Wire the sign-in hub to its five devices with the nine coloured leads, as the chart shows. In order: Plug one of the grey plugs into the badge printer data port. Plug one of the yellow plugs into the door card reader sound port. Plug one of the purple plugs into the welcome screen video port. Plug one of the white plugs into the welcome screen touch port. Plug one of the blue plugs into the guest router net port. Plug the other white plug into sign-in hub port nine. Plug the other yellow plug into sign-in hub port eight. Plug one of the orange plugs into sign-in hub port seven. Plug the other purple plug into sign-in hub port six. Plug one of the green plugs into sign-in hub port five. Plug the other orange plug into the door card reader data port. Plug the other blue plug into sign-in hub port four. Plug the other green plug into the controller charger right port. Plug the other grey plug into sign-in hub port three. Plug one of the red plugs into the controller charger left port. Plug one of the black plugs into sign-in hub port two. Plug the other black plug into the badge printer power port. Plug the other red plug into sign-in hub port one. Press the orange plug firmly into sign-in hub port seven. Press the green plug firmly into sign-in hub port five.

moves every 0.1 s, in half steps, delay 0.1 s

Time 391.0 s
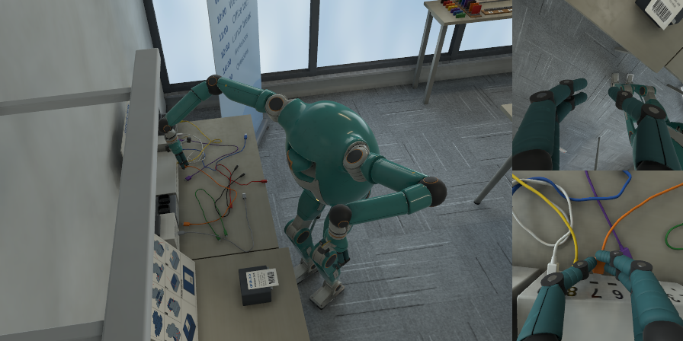C543 R394882665521597492536484408004t500490645i512505643m488516648e442791699 L552836488497600504439495579030t500524645i512477646m488477646e626771501

hold
R494498501500508500500t500511495i500499500m500485495
R490496500500512500500t500512494i500498499m500484494
R490500500500508500500t500513494
R493504500m500483493
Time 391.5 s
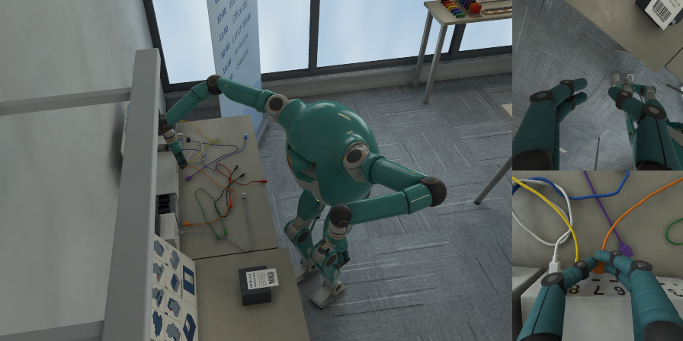C543 R392881665521597491531484406003t500490644i512505643m488517648e442791699 L552836488497600504439495579030t500524645i512477646m488477646e626771501

R494506498
R494504498502500501500
R496502499499498509500
R496500502497496518500
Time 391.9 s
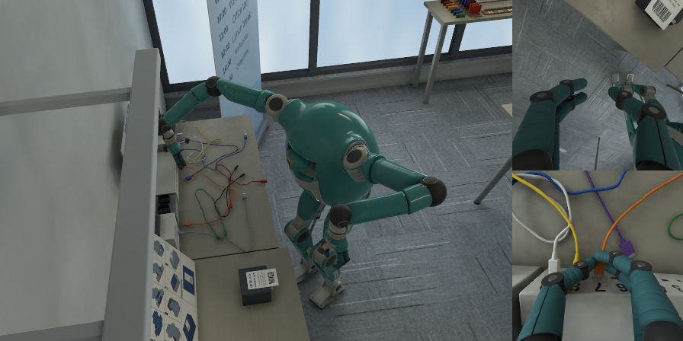C543 R391882665520597491530485406002t500491644i512504642m488517648e441793698 L552836488497600504439495579030t500524645i512477646m488477646e626771501

R496496502496494524500
R496494502496492524500
R496492502497496515500
hold
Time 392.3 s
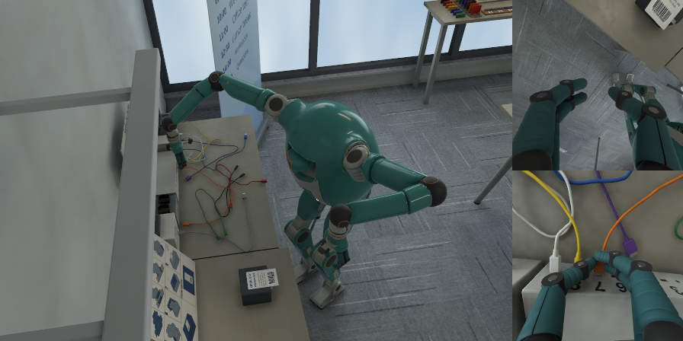C543 R391882665506599489536487408002t500491644i512504642m488517648e445788703 L552836488497600504439495579030t500524645i512477646m488477646e626771501

hold
hold
hold
R498498499
R500498500t500508496i500499500m500486495
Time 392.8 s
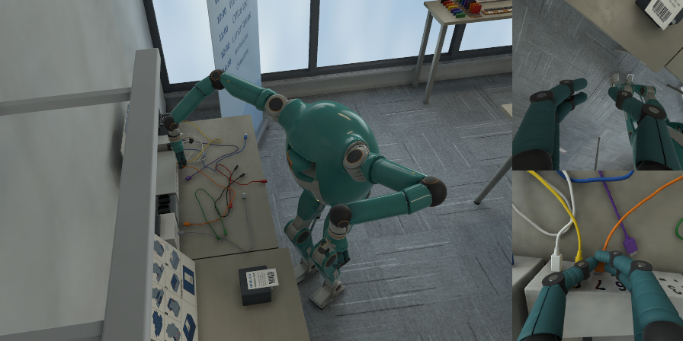C543 R391881665505599489537488408002t500492644i512504643m488517648e446788704 L552836488497600504439495579030t500524645i512477646m488477646e626771501

R500498500t500503499m500495499
Rt500499500i500501500m500501500
Rt500497500i500502500m500502500
Rt500496500i500504500m500503499
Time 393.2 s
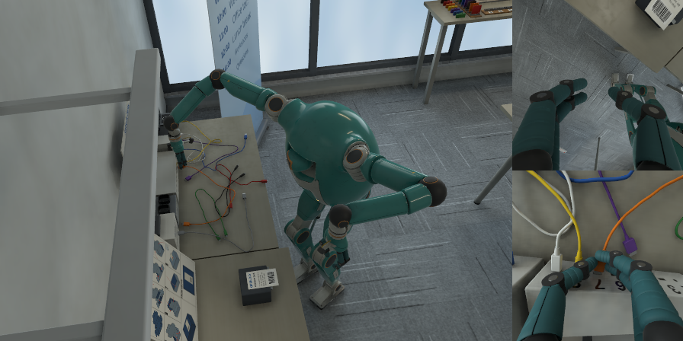C543 R391881665504599488537488408004t500491644i512505643m488519649e446787704 L552836488497600504439495579030t500524645i512477646m488477646e626771501

Rt500496500i500505500m500504499
Rt500493501i500509502m500503499
Rt500493501i500509503m500499499
Rm500497499
